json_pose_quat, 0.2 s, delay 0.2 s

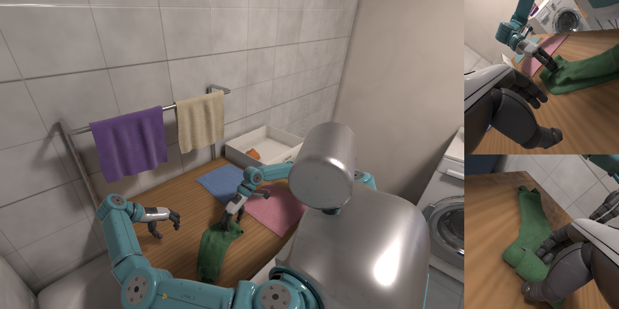R 475 -42 20, 2 15 -99, 11 98 16, 43, tips 15 18 124, 21 76 125, 4 76 125. L 588 183 97, -6 -19 -98, 31 93 -20, 46, tips 15 -16 124, 21 -77 125, 4 -77 125. Base. Camera 30 456 762, 57 -64 -51, -75 -66 -1
{"right": {"position": [0.475, -0.042, 0.020], "rotation": [0.004, 0.055, 0.995, 0.078], "gripper": 0.043, "thumb": [0.015, 0.018, 0.124], "index": [0.021, 0.076, 0.125], "middle": [0.004, 0.076, 0.125]}, "left": {"position": [0.588, 0.183, 0.097], "rotation": [0.017, -0.159, -0.982, 0.100], "gripper": 0.046, "thumb": [0.015, -0.016, 0.124], "index": [0.021, -0.077, 0.125], "middle": [0.004, -0.077, 0.125]}, "base": [0.000, 0.000, 0.000]}

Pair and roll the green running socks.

{"right": {"position": [0.474, -0.048, 0.020], "rotation": [0.003, 0.055, 0.994, 0.095], "gripper": 0.040, "thumb": [0.015, 0.021, 0.124], "index": [0.021, 0.073, 0.125], "middle": [0.004, 0.075, 0.125]}, "left": {"gripper": 0.047, "thumb": [0.015, -0.016, 0.125], "index": [0.021, -0.078, 0.125]}}
